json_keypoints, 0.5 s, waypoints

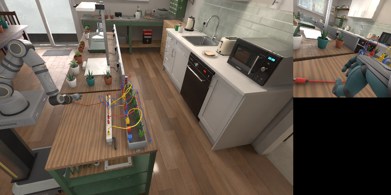R 392 83 871, -13 48 -87, 85 51 15, 12, tips 14 22 90, 14 57 91, 6 36 62. Base. Camera 665 -833 1595, 22 75 -63, 97 -24 6
{"arm": {"points": [407.6, 25.2, 974.9, 378.4, 74.8, 868.4, 405.7, 91.1, 873.3], "thumb": [14.5, 21.7, 90.3], "index": [14.5, 56.9, 91.1], "middle": [5.6, 36.2, 62.4]}, "base": [0.0, 0.0, 0.000]}

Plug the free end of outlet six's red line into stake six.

{"arm": {"points": [381.5, 119.5, 936.7, 331.5, 133.9, 827.3, 350.8, 160.9, 827.1], "thumb": [14.0, 21.6, 90.3], "index": [14.6, 57.5, 91.2], "middle": [5.2, 36.7, 61.8]}, "base": [0.0, 0.1, 0.000]}
